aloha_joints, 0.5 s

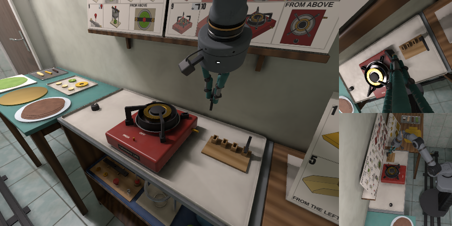R joints -20 65 53 62 10 64 -90, 669 -249 217, 42 11 -90, 23 -97 -2, 14. Torso joints 828. Base. Camera 250 -372 434, 69 46 -56, 56 -83 0
[-0.348, 1.130, 0.925, 1.084, 0.173, 1.120, -1.563, 0.11, 0.828, 0.000, 0.000, 0.000]

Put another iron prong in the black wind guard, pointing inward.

[-0.481, 1.078, 0.882, 1.190, 0.201, 1.207, -1.782, 0.00, 0.829, 0.000, 0.000, 0.000]
